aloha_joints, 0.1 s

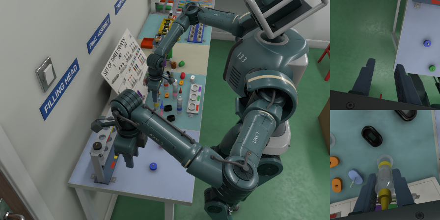R joints 89 32 -114 96 -93 65 -110, 458 -137 79, 0 0 -100, 9 100 0, 25. L joints 100 75 -83 99 95 -106 20, 418 418 325, 1 0 -100, -9 -100 0, 32. Torso joints 449. Base. Camera 244 899 991, 12 -72 -69, -99 -16 0
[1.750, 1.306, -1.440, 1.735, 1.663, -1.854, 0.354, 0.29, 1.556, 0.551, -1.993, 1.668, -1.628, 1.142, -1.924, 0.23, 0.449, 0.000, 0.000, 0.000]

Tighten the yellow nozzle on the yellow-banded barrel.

[1.750, 1.306, -1.440, 1.736, 1.663, -1.854, 0.354, 0.29, 1.566, 0.559, -1.987, 1.679, -1.620, 1.149, -1.924, 0.14, 0.449, 0.000, 0.000, 0.000]
